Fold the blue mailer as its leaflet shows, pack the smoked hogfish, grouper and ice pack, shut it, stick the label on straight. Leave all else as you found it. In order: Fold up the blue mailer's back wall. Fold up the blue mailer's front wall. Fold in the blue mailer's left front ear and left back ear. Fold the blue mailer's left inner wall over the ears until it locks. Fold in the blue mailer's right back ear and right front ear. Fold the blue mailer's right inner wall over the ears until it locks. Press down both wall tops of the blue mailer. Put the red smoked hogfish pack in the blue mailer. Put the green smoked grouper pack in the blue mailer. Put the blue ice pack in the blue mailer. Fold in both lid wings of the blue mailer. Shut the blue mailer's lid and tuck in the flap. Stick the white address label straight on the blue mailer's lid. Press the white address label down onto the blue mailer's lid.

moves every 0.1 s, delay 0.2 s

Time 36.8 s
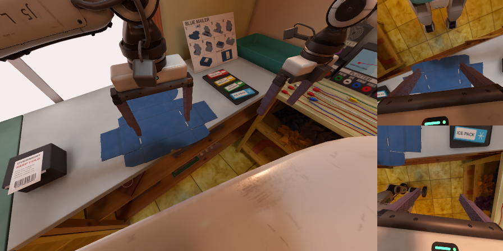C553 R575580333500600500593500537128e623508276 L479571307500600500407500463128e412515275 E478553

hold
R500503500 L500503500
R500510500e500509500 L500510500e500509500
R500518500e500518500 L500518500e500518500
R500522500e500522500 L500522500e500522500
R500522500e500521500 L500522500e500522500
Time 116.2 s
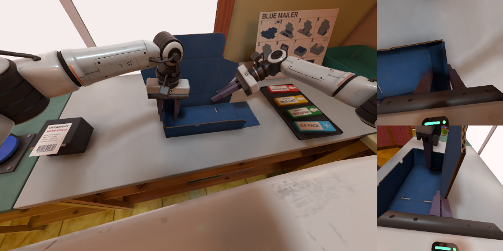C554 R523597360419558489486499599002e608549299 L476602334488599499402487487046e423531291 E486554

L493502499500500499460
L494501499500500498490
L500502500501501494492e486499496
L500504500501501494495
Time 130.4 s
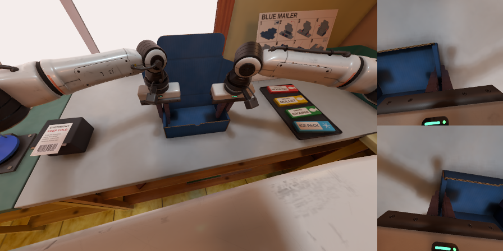C554 R530604342497598520401500486010e604538305 L473605334500600501401500486008e414534289 E486554

hold
R502520498
hold
R502520498
hold
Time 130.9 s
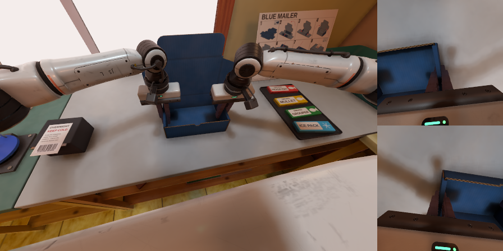C554 R530604342497598519401500486010e604538305 L473605334500600501401500486008e414534289 E486554

hold
hold
R502510498497501499510 L500502500498501500512
R502502498
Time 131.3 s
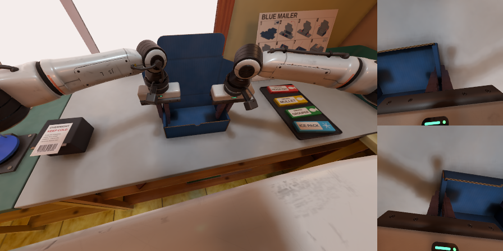C554 R530605342497598520401500486009e604538305 L473605334500600501401500486008e414534289 E486554

R502499498 L500501500
R501495499 L500496499
R499480500499499500500 L500480498499500500500
R499465500e498483502 L500462498
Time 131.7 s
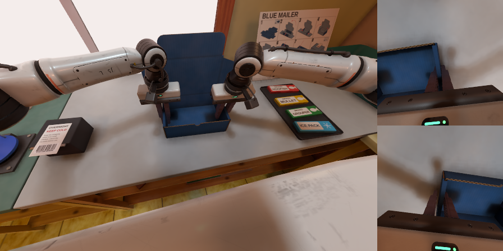C554 R531603341498598518401500487020e603537304 L473604333499600500401499487020e414533288 E486554

R500458500500499500500 L500457498
R499461500 L501461499
R497475500500500498500 L503475501499500502500
R494488499500500496500 L506488501499500503500
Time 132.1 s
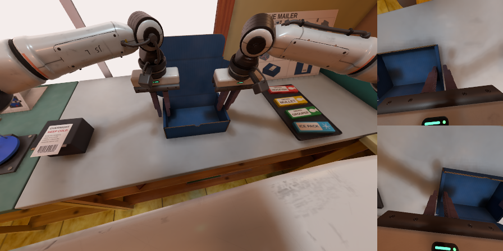C554 R531588341497598518401500486020e603531305 L473588333499600500401499487020e414525288 E486554

R491499499 L509498501
R489504499 L510504502500499501500
R493508499 L507508502
R498511499 L503511500
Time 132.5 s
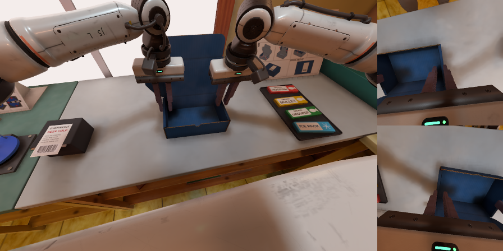C554 R527585340501598518401503486020e598530308 L477586333496600499401496486020e419523289 E486554

R500512500 L500512500
R500512500 L499512500
R500515500 L499515500
R501517500 L499517500
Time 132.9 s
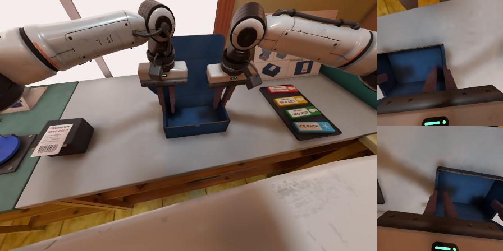C554 R526588341501598519401503486020e598531309 L478588334496600500401496486020e420525290 E486554

R501518500 L499518501
R501518500498500500500 L499518501
hold
R501518500
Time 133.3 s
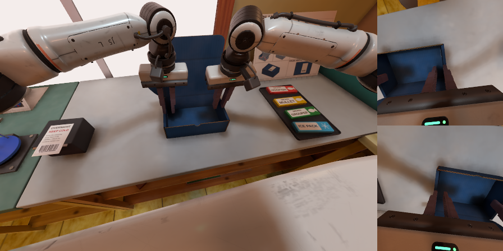C554 R526588341502598520401504486020e597531310 L478589334496600500401496486020e420525291 E486554

hold
hold
R504504500498501501538 L498504500498499498500
R511490500498504501500 L495491500497497496500
R528480501500512501500 L489479499495491492500
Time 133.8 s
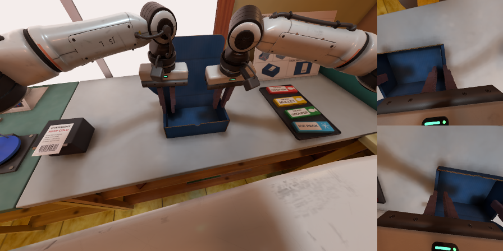C554 R526588340502598519401505486019e597531309 L478588333496600499401496486020e420525290 E486554

R546476500502519500500e530490478 L482472496492485488500
R558483500503524499500e534493472 L479478494488481483500
R565492502503528498500e535499468 L475487494486477480500
R565497509503529498500e528502471 L473491494486476480500
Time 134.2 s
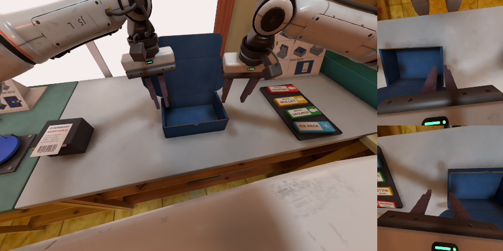C554 R544580340507598520401504512058e608528300 L471579332515598488407510466020e410525287 E486554

R562500518503529498500e519502478 L474490496486476480500
R559504530503529498500 L476490501485476480500
R555507540503529498500 L476492507485476480500
R554509543503529497500 L477493513486476480500
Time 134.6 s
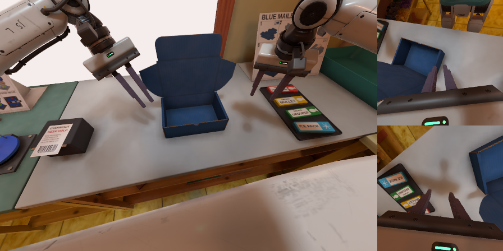C554 R572579348518597519416505554058e618529290 L460574330550584480432524431020e394533278 E486554

R553508543503529497500 L478492516486476480500
R553508544504529498500 L480492518485476480500
R552510543504529498500e482499520 L484492520486476480500
R548515539504527497500e479499522 L489492521487477482500
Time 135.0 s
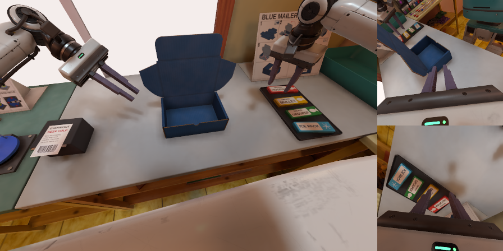C554 R596582366527596512448504585058e615531294 L450570337579561488470521407020e386541272 E486554

R543517537504524497500 L493491521488479483500
R536519531504521498500 L496492519490482485500
R528519525503517498500 L497494516491485488500
R517513517502510498500 L499496510494491492500
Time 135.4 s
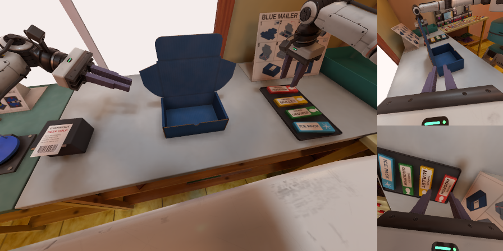C554 R616590381532595504484502599058e604531304 L446566346592537507505506400020e383548267 E486554

R506506508502504499500
L500500500500499499500
hold
hold
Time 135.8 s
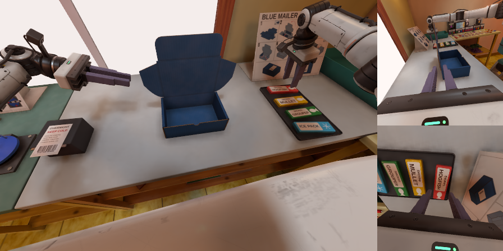C554 R620593385534594502494500600058e598532308 L446565349594531513513500401020e382550265 E486554

hold
hold
R499501501
hold
hold
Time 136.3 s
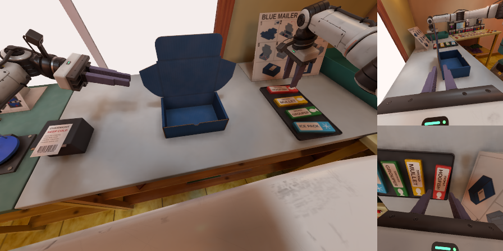C554 R620593385534594503494499600058e598532308 L446565348594531513514500401020e382550265 E486554

R500500500
hold
R499503499
R497513498499500499500
R495522497499500499497
R496522498
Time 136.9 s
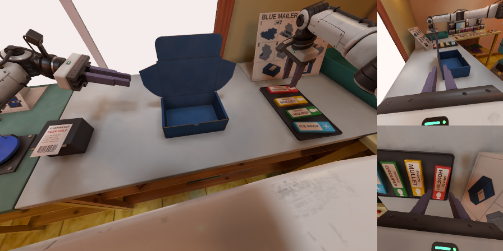C554 R620594385534594503494499600058e598534308 L446565348594531513514500401020e382550265 E486554

R499517499
R500509500 L500500500
R500503500500500500497
hold
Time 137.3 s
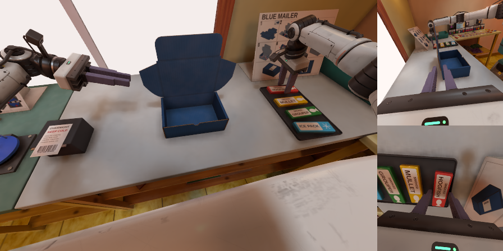C554 R618603385535594502494500600055e598537308 L446565348594531513514500401020e382550265 E486554

R500501500500500500497
hold
R501501500499500500497
hold
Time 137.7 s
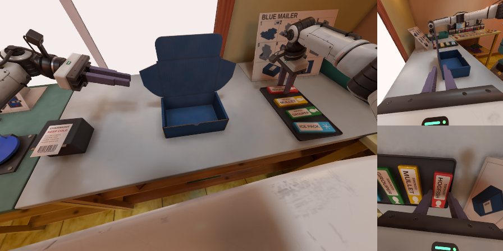C554 R618603385535594502494500600049e598537308 L446565349594531513514500401020e382550265 E486554

hold
R498487498500500500496
R493472494500500500509
R479463486500499501500
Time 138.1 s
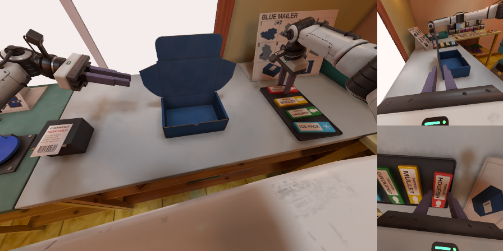C554 R618602384535594502494501600049e598536308 L446565349594531513514500401020e382550265 E486554

R466464477500498501500e519484486
R458469470500498500500
R454476465499498500500
R451484463
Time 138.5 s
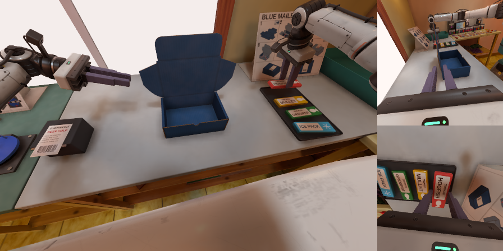C554 R608587377535594503492499600049e606530302 L446565349594531513513500401020e382550265 E486554

R448490462499498501500
R447492462499498501500e499491500
R447493462498498500500e494479503
R447493462498498501500e490474505
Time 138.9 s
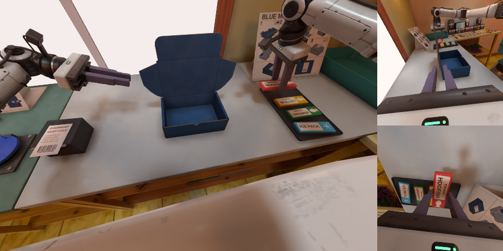C554 R586580361535594505488499599049e609528300 L446565349594531513513500401020e382550265 E486554

R446493463499498501500e485470507
R444495468499498501500e475466511
R442497475e466468515
R439499483e455473519
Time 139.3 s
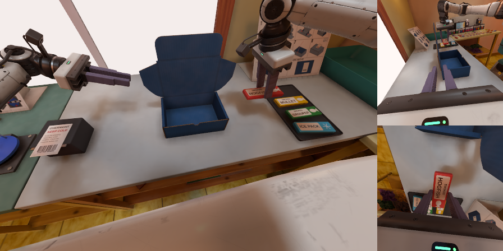C554 R563577345535594506485500599049e602515303 L446565349594531513513500401020e382550265 E486554

R436500488e449482521
R435501491e446490520
R435502491e445495516
R436503491e443497512
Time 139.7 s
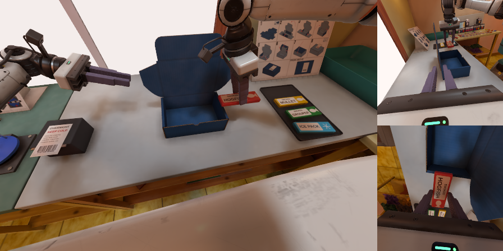C554 R536577338535594505484501599049e580507312 L446565349594531513514500401020e382550265 E486554

R439504491
R451505493
R465506495
R482504498
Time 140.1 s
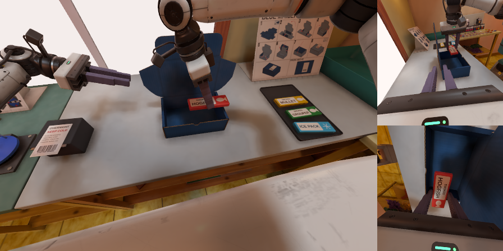C554 R509578334535594505484501599049e557507316 L446565349594531513514500401020e382550265 E486554

hold
hold
hold
hold
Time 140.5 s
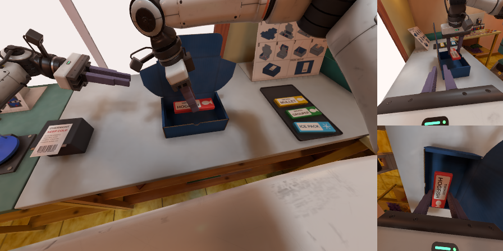C554 R502580334534594505484501599049e552508316 L446565349594531513514500401020e382550265 E486554

hold
R501499500
hold
R501499499
hold
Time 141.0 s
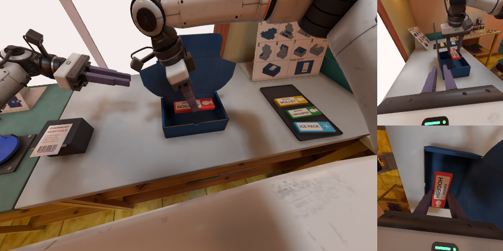C554 R502579334534594505484500599049e553508316 L446565349594531513514500401020e382550265 E486554

R500500500
hold
R498510500
R494526500
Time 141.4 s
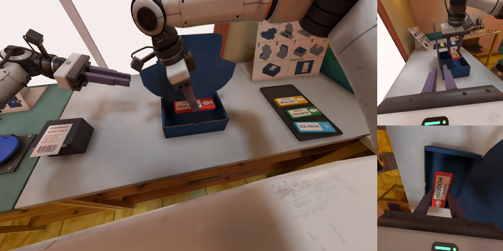C554 R502579333534594505484500599049e553508316 L446565349594531513514500401020e382550265 E486554

R493538500e490516504
R496542500e492517504
R499537499
R501529500
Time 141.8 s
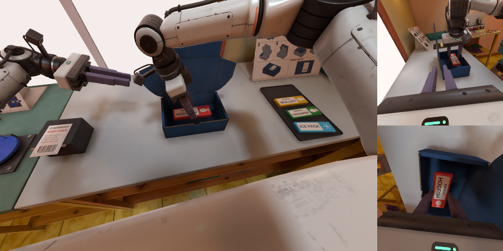C554 R500594333534594505484501599049e549514318 L446565349594531513514500401020e382550265 E486554

R500518500500500500510
R500507500500500500508
R500501500
hold
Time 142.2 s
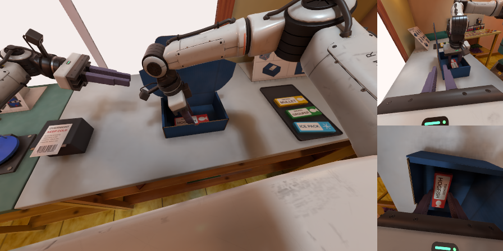C554 R500603333534594505484501599049e549519319 L446565349594531513514500401020e382550265 E486554

hold
hold
hold
hold
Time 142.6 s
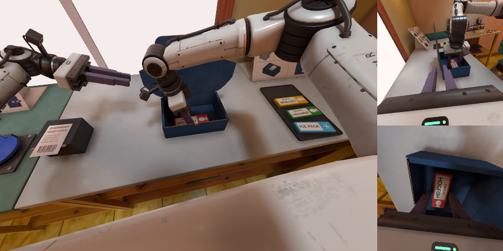C554 R500603333534594505484501599057e549519319 L446565349594531513514500401020e382550265 E486554

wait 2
R502484500
R505467501
R515458502500500501500e521475495
R528458504500500502500
R543465506499501504500
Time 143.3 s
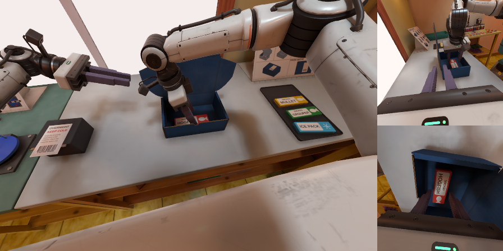C554 R502593334534594505484500599057e554513318 L446565349594531513514500401020e382550265 E486554

R554476508499501505500
R560486509499501504500e564498485
R561492509499501504500e561502480
R562496509499501504500e560507475
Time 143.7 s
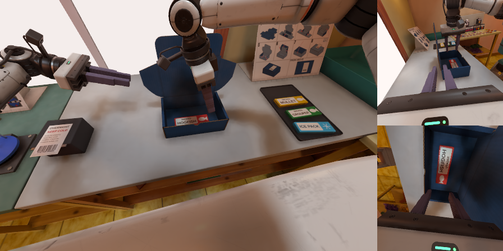C554 R522580337527596505485500599057e579508313 L446565349594531513514500401020e382550265 E486554

R563498509499501504500e556511472
R563499508499500504500e551513469
R563501507499500504500
R563504506499501504500
